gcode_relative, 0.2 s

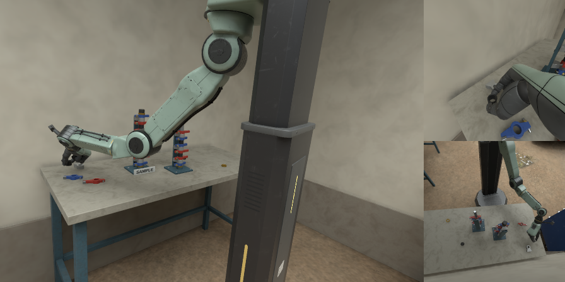R 844 101 803, 59 16 -79, 27 -96 0, 9, tips 19 36 148, 22 76 150, 8 54 76, -13 52 67. Base. Camera -320 626 1205, 54 -81 -21, -82 -57 9

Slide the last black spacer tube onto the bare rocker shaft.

G91 G1 X-24.8 Y-14.1 Z14.5 A0.0 B0.0 C0.0 S0.0
